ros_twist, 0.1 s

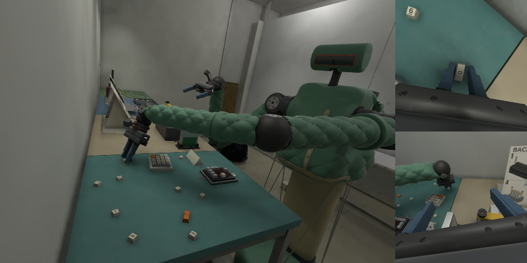R 563 -468 295, 93 13 -35, 18 -98 12, 110. L 930 -303 25, 42 14 -90, 31 -95 0, 26. Base. Camera 1094 442 391, -54 -80 -28, -84 51 15

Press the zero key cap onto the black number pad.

right_twist: {linear: {x: 0.000, y: 0.000, z: 0.000}, angular: {x: 0.00, y: 0.00, z: 0.00}}
right_gripper: {position: 0.110}
left_twist: {linear: {x: 0.000, y: 0.000, z: 0.000}, angular: {x: 0.00, y: 0.00, z: 0.00}}
left_gripper: {position: 0.011}
cmd_vel: {linear: {x: 0.000, y: 0.000}, angular: {z: 0.00}}
